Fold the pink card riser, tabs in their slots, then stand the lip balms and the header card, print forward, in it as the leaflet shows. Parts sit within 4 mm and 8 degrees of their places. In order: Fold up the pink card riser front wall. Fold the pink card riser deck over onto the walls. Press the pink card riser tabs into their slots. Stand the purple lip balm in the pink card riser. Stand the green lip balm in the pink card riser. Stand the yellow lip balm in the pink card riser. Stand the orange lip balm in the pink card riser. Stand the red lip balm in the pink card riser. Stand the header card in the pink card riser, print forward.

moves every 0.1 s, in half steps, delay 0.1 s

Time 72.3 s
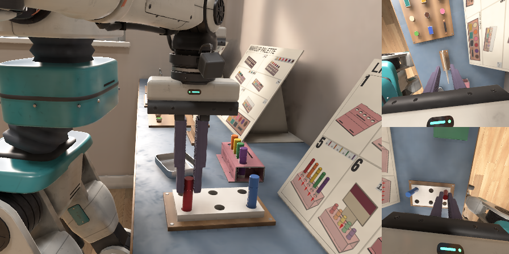C516 R500562367500600500400500491015e465490301 L505541473500600500599500510032e488474546

R500492500
R500456500
R501418502
R507412519
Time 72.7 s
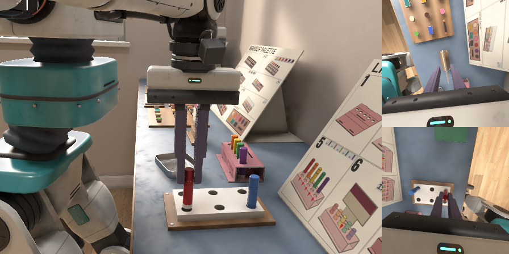C516 R501555367500600500400500491015e464489301 L505541473500600500599500510032e488474546

R514428540
R527460567e575476547
R534488588
R537502598
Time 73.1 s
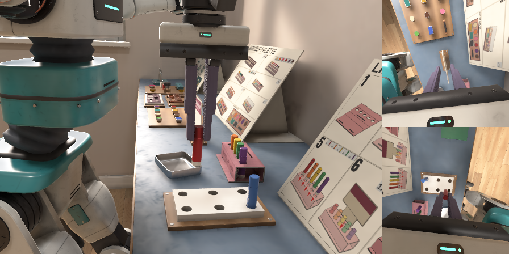C516 R505542378500600500400500491015e474483307 L505541473500600500599500510032e488474546

R537502598
R538502595
R539502597
R537502598
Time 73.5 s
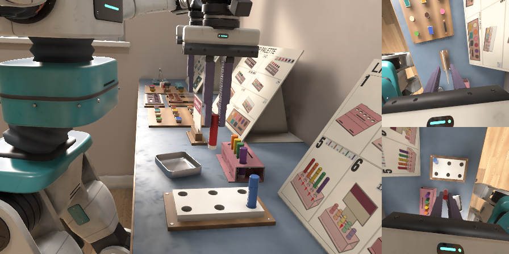C516 R513543399499600499400499491015e492483325 L505541473500600500599500510032e488474546

R536502596
R538502595
R539502597
R539502597
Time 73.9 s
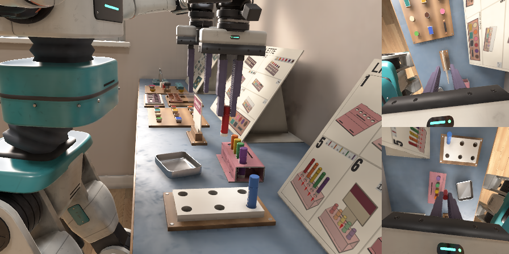C516 R521543420499600499400499491015e503482345 L505541473500600500599500510032e488474546

R537508589
R523534553
R508560518
R502546499
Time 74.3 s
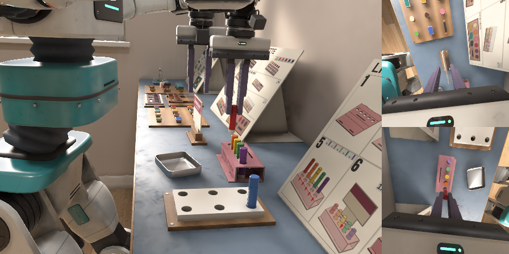C516 R526546435499600499400499491015e507483363 L505541473500600500599500510032e488474546

R503516496
hold
R500500500
hold
R499504503
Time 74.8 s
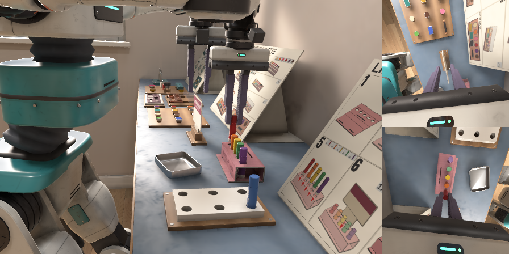C516 R527552435500600500400500491015e507487363 L505541473500600500599500510032e488474546

R499510503
R501518502
R501520502
R500512500
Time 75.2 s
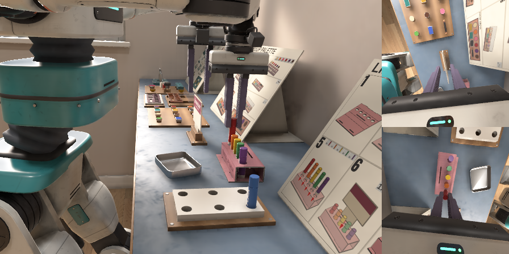C516 R527555436500600500400500491015e507488363 L505541473500600500599500510032e488474546

hold
R500500500
hold
R500504500
R500522500
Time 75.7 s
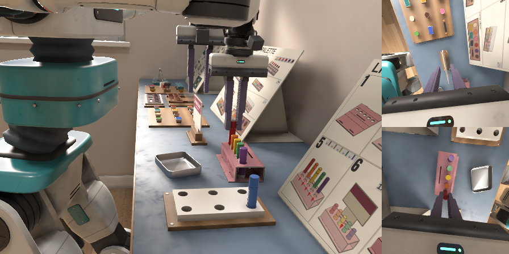C516 R527556436500600500400500491015e507488363 L505541473500600500599500510032e488474546

R500540500
R500534500
R500516500500500500517
R500504500
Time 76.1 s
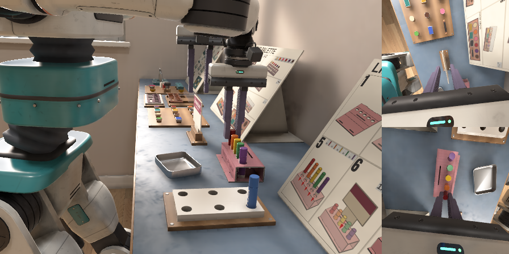C516 R527562436500600500400500491015e507492364 L505541473500600500599500510032e488474546

hold
hold
hold
hold
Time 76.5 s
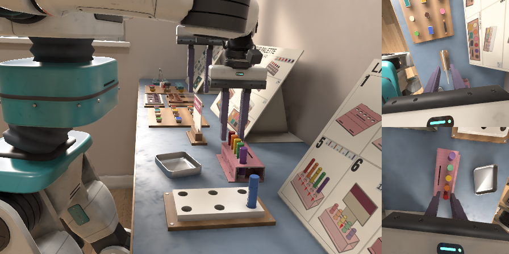C516 R527563436500600500400500491032e507492364 L505541473500600500599500510032e488474546

R501494497
R499458489
R498424477
R496436444
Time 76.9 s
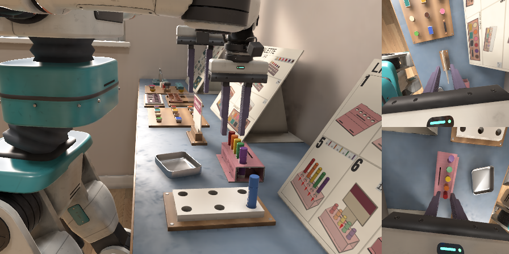C516 R527559435500600500400500491032e507490362 L506541473500600500599500510032e488474546

R493466410
R493482395e473484400
R490484394
R490486394
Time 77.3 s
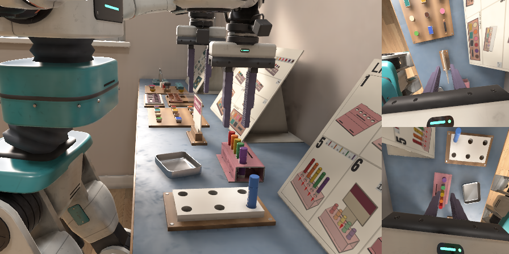C516 R525549415501600500400501491032e503484346 L505541472500600500599500510032e488474546

R492486393
R493486395
R493484395
R492484393
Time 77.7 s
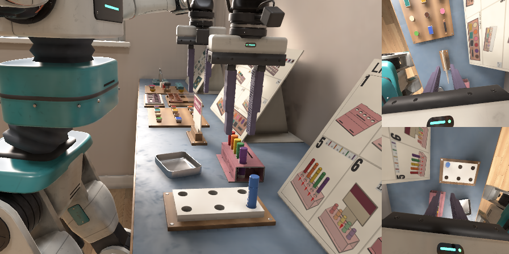C516 R523545392500600500400500491032e493483326 L505541473500600500599500510032e488474546

R490486394
R491486396
R492486402 L499500498
R496490440 L500502491500494500500
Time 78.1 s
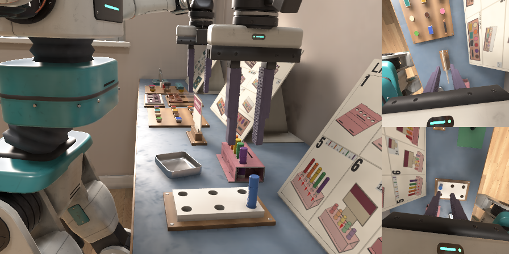C516 R522542372500600500400500491032e479483311 L505541473500600500599500510032e488474546

R500496480 L503510483500490500500
R502500499 L504542489500492500500
L503570496
R500500500500500500500 L500552500
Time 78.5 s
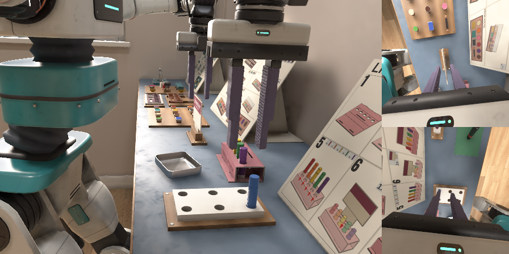C516 R521541364500600500400500491032e474483307 L506547470500600500599500515032e491476544

hold
L499500498
L500500500500500500468
L500500500
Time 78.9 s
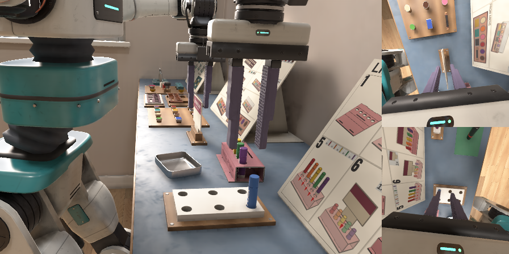C516 R521541364500600500400500490032e474483307 L506552470500600500599500515032e491479544

hold
hold
hold
hold
L500494500
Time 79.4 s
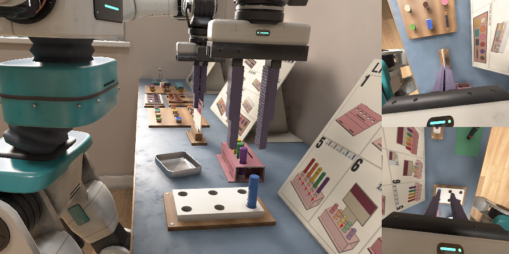C516 R521541364500600500400500490032e474483307 L506552470500600500599500515002e491479544

L502462499e497478499
L504430494e499462494
L511422477e510458480
L518432458501500497500
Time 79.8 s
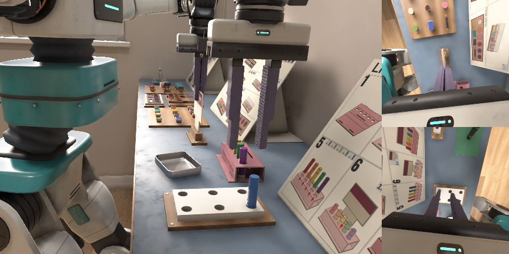C516 R521541364500600500400500490032e474483307 L506546470500600500599500515002e491475543

L528452441500500496500
L535472428500502491500
L539490422501504488500
L541500421502504486500
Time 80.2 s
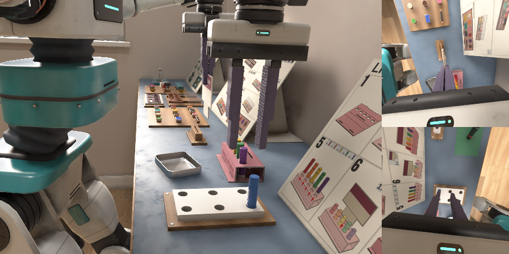C516 R521541364500600500400500490032e474483307 L512533458503600501599497515002e498468532

L541504421501502484500
L542506421500502485500e526488424
L542506421500504485500
L542504421501504484500
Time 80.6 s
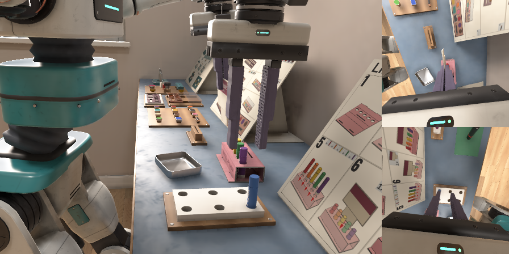C516 R521541364500600500400500490032e474483307 L519533443512599502598487513002e506465514

L541504421501504484500
L539510427500504485500
L525536455
L513558485498500496500
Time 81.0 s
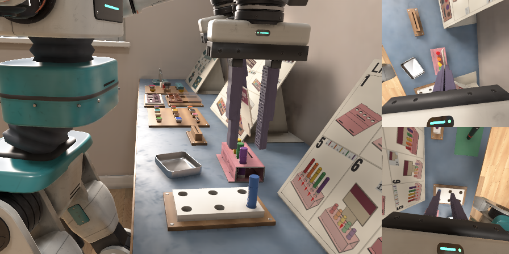C516 R521541364500600500400500490032e474483307 L529534424524597503597476509002e509464496

L504544500
L501516502
hold
hold
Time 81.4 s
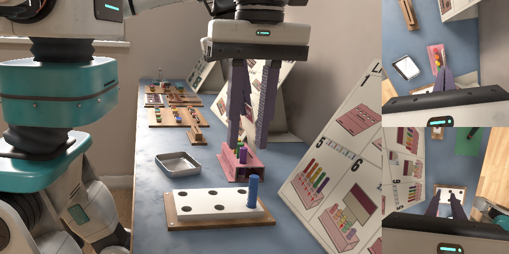C516 R521541364500600500400500490032e474483307 L531543422526597503596474509002e510469494

L494508501
L487514500
L489512501
L496508500
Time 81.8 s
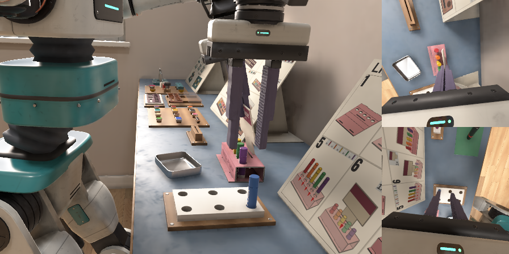C516 R521541364500600500400500490032e474483307 L530544422526597503596474510002e510469495

L496506500
L495504498499500503500
L504502500500500513500
L519502502497500528500
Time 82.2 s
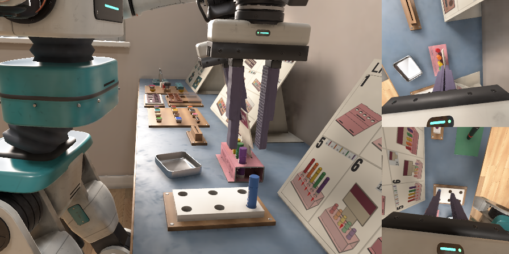C516 R521541364500600500400500490032e474483307 L529545422525597502596475509002e511470494

L530506503496500533500
L529510504497500530500
L516506501498500519500
L506502499
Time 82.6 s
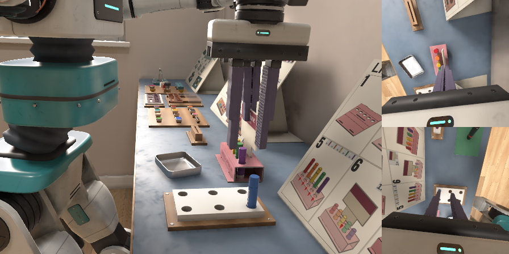C516 R521541364500600500400500490032e474483307 L533546422506600501599494510002e512475494

hold
hold
L500520500
L500536500
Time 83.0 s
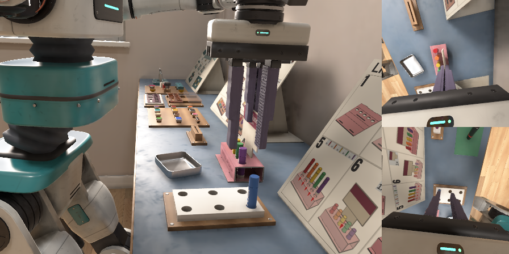C516 R521541364500600500400500490032e474483307 L534547422500600500600500510002e512476494

L500532500
L500514500500500500522
hold
hold
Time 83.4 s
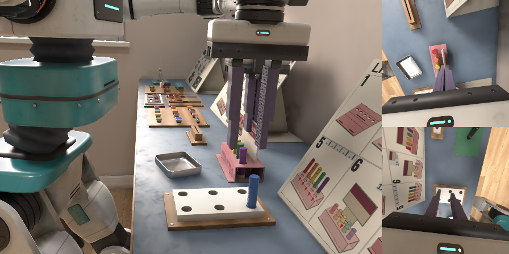C516 R521541364500600500400500490032e474483307 L534553422500600500600500510002e512479494

L500500500
hold
hold
L500494500
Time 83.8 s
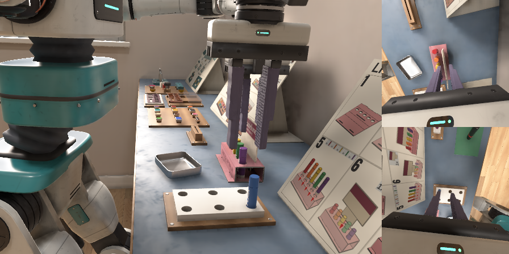C516 R521541364500600500400500490032e474483307 L534553422500600500600500510024e512479494

L498456501
L492420506
L468422526
L442446547
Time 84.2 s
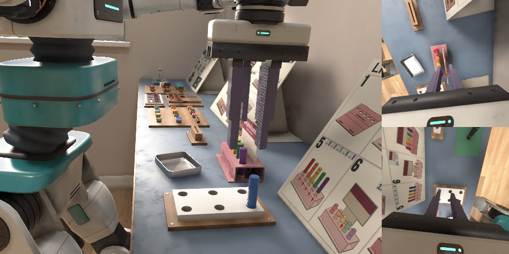C516 R521541364500600500400500490032e474483307 L534544423500600500599500510024e511474495

L430464559e484470569
L430472559
L453484537
hold
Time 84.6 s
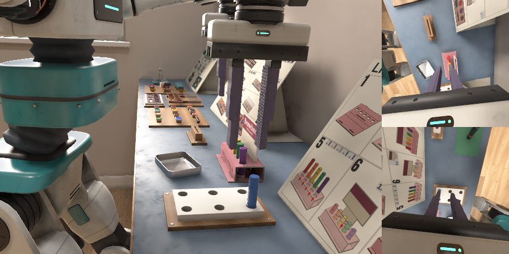C516 R521541364500600500400500490032e474483307 L520534434501600500599499510024e508468509

L498502501
hold
hold
hold
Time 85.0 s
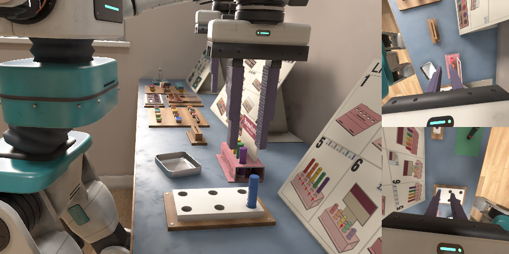C516 R521541364500600500400500491032e474483307 L518534436501600500599499510024e508468510

hold
hold
hold
hold
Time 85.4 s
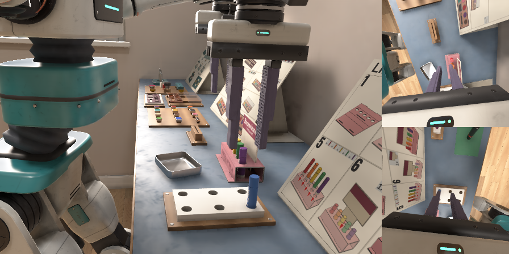C516 R521541364500600500400500490032e474483307 L518534436500600500600500510024e508468510

hold
hold
hold
hold
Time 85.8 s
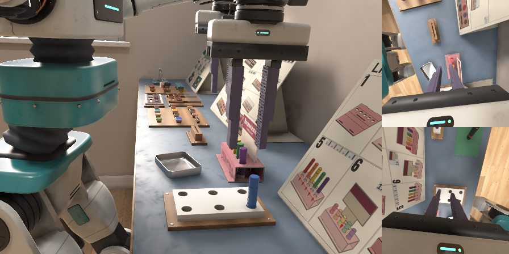C516 R521541364500600500400500490032e474483307 L518534436500600500600500510024e508468510

done
